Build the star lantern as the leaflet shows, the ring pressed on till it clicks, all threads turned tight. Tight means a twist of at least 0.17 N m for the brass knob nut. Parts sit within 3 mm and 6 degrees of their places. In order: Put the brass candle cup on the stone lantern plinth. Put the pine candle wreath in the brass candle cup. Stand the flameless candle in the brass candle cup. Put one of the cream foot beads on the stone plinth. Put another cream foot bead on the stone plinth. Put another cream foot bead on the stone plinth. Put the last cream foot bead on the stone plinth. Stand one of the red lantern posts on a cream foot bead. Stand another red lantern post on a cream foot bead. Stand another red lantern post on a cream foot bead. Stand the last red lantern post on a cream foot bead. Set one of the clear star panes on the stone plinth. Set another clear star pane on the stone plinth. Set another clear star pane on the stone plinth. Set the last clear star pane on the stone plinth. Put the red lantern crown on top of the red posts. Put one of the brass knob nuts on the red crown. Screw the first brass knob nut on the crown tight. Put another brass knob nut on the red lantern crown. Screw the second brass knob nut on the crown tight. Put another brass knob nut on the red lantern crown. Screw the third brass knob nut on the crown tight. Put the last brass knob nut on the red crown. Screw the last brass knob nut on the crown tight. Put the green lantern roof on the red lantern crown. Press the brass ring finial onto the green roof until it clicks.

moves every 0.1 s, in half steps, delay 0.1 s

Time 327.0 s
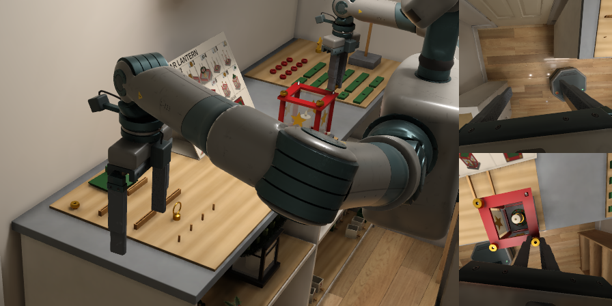C528 R599719785501600500572499569022e667648734 L477673501500600500537500593128e533606437

R501512498
R501512498499500502500
R501514498
hold
hold
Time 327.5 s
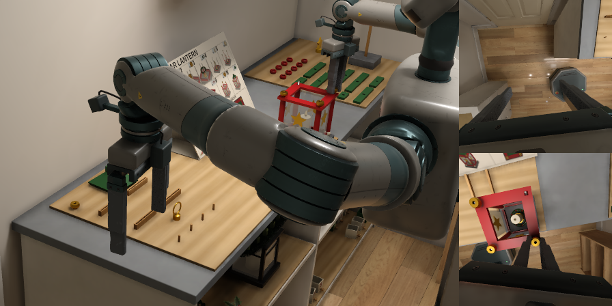C528 R599722785500600500572500569022e667648734 L477673501500600500537500593128e533606437

R501502498
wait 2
R501502498500546500495
R501500498500592500500
R501500498500628500500
R501500498500640500500
